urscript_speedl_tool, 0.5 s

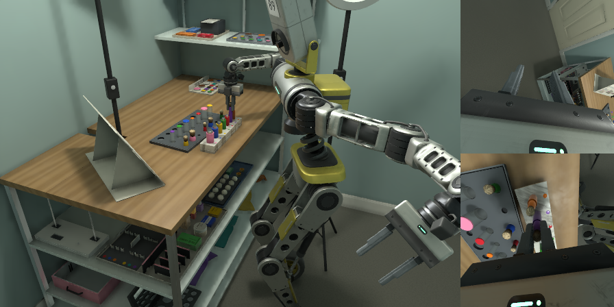R 0 692 1684, 0 100 1, 92 0 -39, 13. L 265 517 501, -71 70 -9, -50 -41 76, 50. Base. Camera 1606, 0 49 87, 100 0 0

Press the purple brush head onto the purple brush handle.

speedl(in_tool([0.000, 0.000, 0.012, 0.00, 0.00, 0.00]), a=5) # right
rq_move(255) # right
speedl(in_tool([0.000, 0.000, 0.000, 0.00, 0.00, 0.00]), a=5) # left
rq_move(138) # left
set_base([0.000, 0.000, 0.000])
